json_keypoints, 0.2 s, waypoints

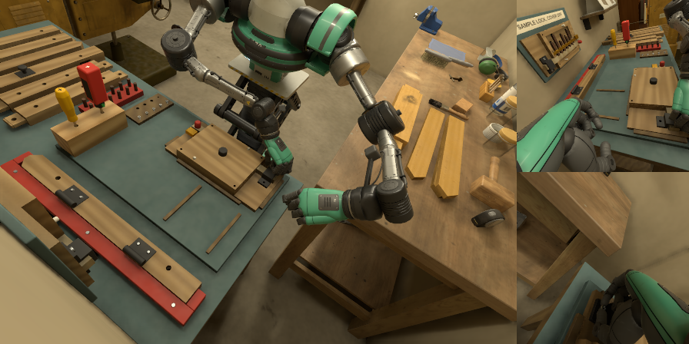R 332 271 839, 13 2 -99, 3 100 2, 0, tips 18 34 106, 18 56 109, 6 43 70, -10 41 61, -21 40 56. L 504 403 989, -28 -23 -93, -57 82 -3, 12, tips 18 -28 107, 18 -66 108, 7 -44 74, -10 -40 66, -21 -39 59. Base. Camera 907 410 1515, -61 -20 -77, -54 82 21
{"right": {"points": [316.1, 269.4, 958.2, 331.6, 261.0, 839.1, 332.3, 281.4, 839.5], "thumb": [17.9, 34.5, 106.3], "index": [18.4, 56.2, 108.8], "middle": [6.3, 43.5, 69.6], "ring": [-10.3, 41.2, 61.4], "little": [-21.3, 39.8, 55.6]}, "left": {"points": [537.3, 430.4, 1100.5, 494.8, 415.7, 988.2, 512.9, 389.7, 989.2], "thumb": [17.7, -28.2, 106.6], "index": [17.6, -66.1, 107.6], "middle": [6.6, -43.6, 74.2], "ring": [-10.2, -40.1, 65.7], "little": [-21.2, -39.4, 59.1]}, "base": [0.0, 0.0, 0.000]}

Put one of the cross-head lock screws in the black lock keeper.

{"right": {"points": [316.2, 269.6, 956.8, 331.9, 261.4, 837.7, 332.5, 281.4, 838.1], "thumb": [18.0, 37.0, 105.3], "index": [18.4, 53.5, 107.5], "middle": [6.2, 43.5, 70.2], "ring": [-10.5, 41.3, 61.1], "little": [-20.9, 39.7, 55.5]}, "left": {"points": [536.3, 430.7, 1101.4, 494.5, 415.7, 988.7, 513.2, 389.7, 989.8], "thumb": [17.7, -28.0, 107.2], "index": [17.6, -65.4, 108.4], "middle": [6.6, -43.7, 74.0], "ring": [-10.2, -40.0, 65.6], "little": [-21.6, -39.4, 58.4]}, "base": [0.0, 0.4, 0.001]}
